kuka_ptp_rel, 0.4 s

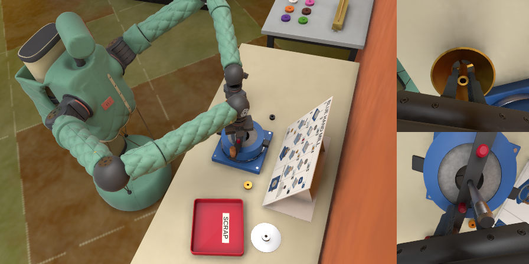R joints 113 27 -105 90 109 -86 119, 829 -45 140, 0 -1 -100, 86 51 0, 34. L joints 120 44 -120 111 107 -75 121, 726 192 51, 0 0 -100, 87 -49 0, 19. Torso joints 444. Base. Camera 1124 -789 1288, -33 50 -80, 91 40 -12

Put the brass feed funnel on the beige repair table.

R: PTP_REL {A1 -0.26, A2 0.02, A3 -0.05, A4 0.03, A5 -0.21, A6 0.15, A7 0.28}
L: PTP_REL {A1 -0.23, A2 -0.14, A3 -0.14, A4 -0.18, A5 -0.07, A6 0.02, A7 -0.08}
L: GRIP(1.5)
